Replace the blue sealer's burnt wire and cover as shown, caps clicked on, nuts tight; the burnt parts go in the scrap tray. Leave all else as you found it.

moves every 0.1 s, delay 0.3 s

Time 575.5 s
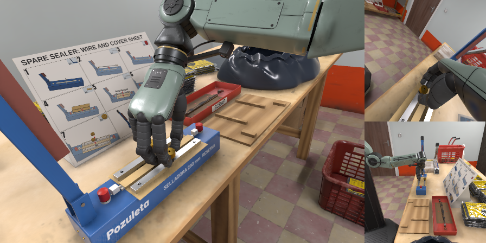C528 R488562339499600500458500409028t519533649i531579650m508579650r487549579e571503326

R501498499500467499500
R500498499501469499500
R500498500501479499500
R501499499500491499500
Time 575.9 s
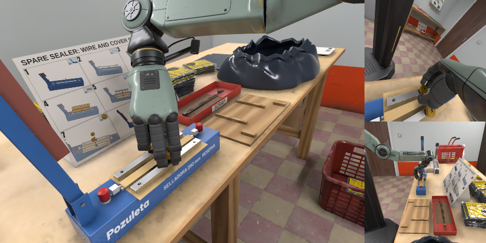C528 R488563339499600500514500401028t519533649i531579650m508579650r487549579e554489331

hold
hold
R500499501501502499500i500499500m500499500
R500500502t500504500i500495500m500496500
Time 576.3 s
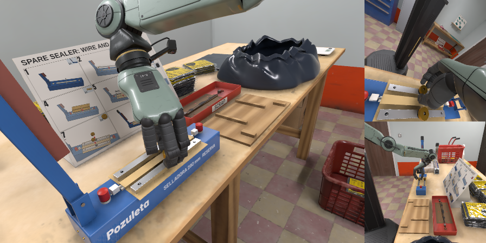C528 R488562339500600499544500410028t519533649i531579650m508579650r487549579e545479331

R500500501500502500500m500495500
R500500500500503500500t500504500i500494500m500495500
R501500500500503500500t500501500i500494500m500495500
R501500500500504500500t500499500i500499500m500495500
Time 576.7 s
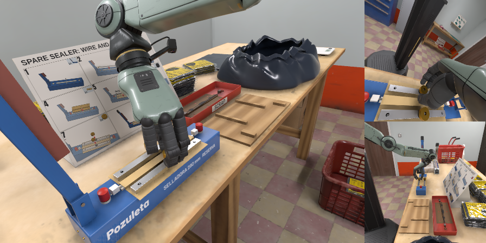C528 R488562339501600500543500410025t519533649i531578650m508578650r487549579e544478332

R500500500500514500500t501510497i499495498m500495498r500500499
R500500501500524500500t503523493i498490496m500491495r500500496
R501500501500531501500t504531489i497486495m499487493
R501500501500535501500i497486495r500500496
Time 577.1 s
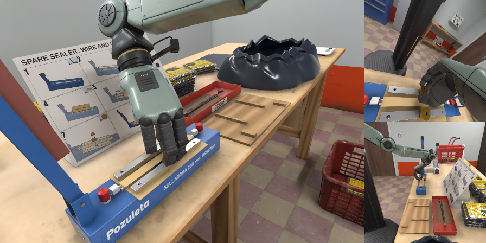C528 R488562339501600500538500408019t519535649i531573651m508573651r487549579e546480332

R501500500500537500500i497485494m499486493r500500497
R500500500500539500500r500500497
R500500500500541501500i498485495r500501497
R501500500501542501500
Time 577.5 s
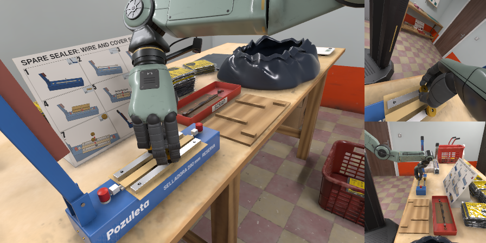C528 R488562339501600500495500400016t519538648i531573650m508573650r487549575e559494330

R501500500501541501500r500501497
R501500500500540501500
R501500500500539501500r500501497
R500500500501537501500
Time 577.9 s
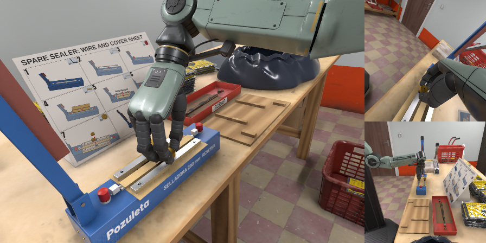C528 R488562339501600500438501421016t519538648i532573650m508573649r487550572e576507323

R500499500501534500500
R500499500501532500500
R500500500501530501500
R500499500501529501500
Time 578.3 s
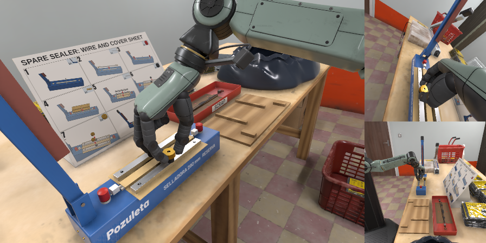C528 R488562339501600500405500469015t519538648i532572650m508573649r487551568e590514313

R500499501501530500500
R500500501501530500500
R500499500501529500500
R500499501500529500500t508528490r500501499
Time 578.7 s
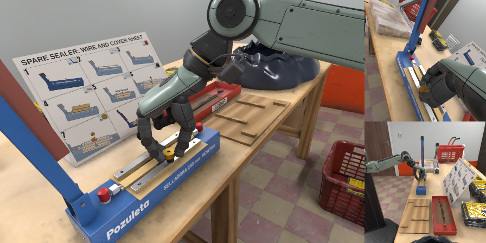C528 R488562339500600500401500516015t518538648i532572650m508573650r487551568e597517307

R500499501500530500500
R500499501501531500500
R500500501501532499500
R500500501500534499500
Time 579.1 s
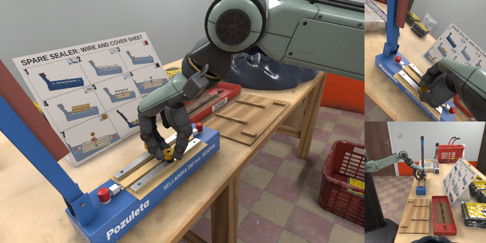C528 R488562339500600500418500557014t516539648i532571650m508572649r487551568e598517304

R501500501500536499500
R501500501500538499500t510528489i496487495
R501499501500537499500
R502499501500532499500
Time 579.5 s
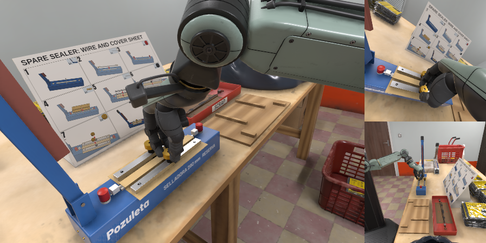C528 R488562339500600500454500589013t516539648i532570650m508572649r487552567e591516302

R502499501500519499500
hold
Rt513529489m499485494
hold
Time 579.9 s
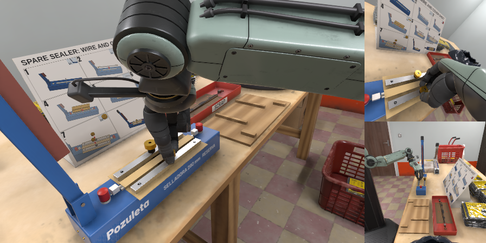C528 R488562339499600501505500600013t515539648i531570649m508573649r487552567e577510301

Rt510520494i498491497m500489496
Rt503506499i499497499m500497499
Rt500499500i500501500m500500499
Rm500501500
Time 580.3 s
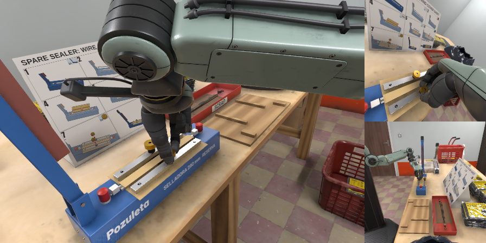C528 R487562339500600501510499599013t515539648i531569649m507573650r487552567e575510301

Ri500501500
Rt501500500i499501500m500502500
Rt500498499i499503499m500504499
Rt502494500i499509500m500507500r500498504
Rt504492500i499511499m500507500r500498506
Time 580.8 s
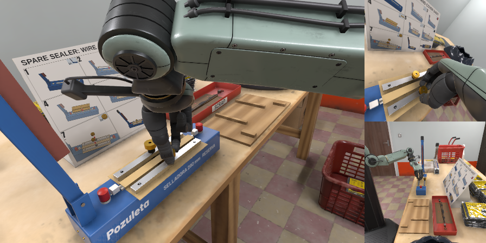C528 R488562339500600501511499599018t514536648i532572650m508574650r487552567e575510301

Rt504496501i500508501r500499506
Ri500503500m500502500r500499507
R500500500i500499500r500499506
Ri500499500r500499505
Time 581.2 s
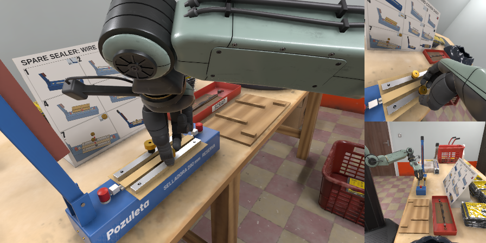C528 R488562339500600500511499599031t517531648i531580650m508581649r487550571e575509301

hold
hold
R500490500t501498500i500502500m500503500
R500480500t501494500i500506500m500506500
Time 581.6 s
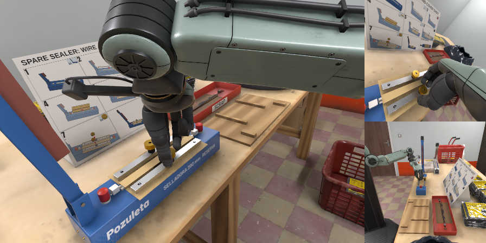C528 R488562339500600500511500599034t519529649i531583650m508582649r487549578e575509301

R501476500500499500500t500491500i500509500m500509500
R503475499500498500500t500489500i500511500m500510500
R507477498500494500500t500489500i500511500m500511500
R511480497500489499500t500489500i500511500m500511500
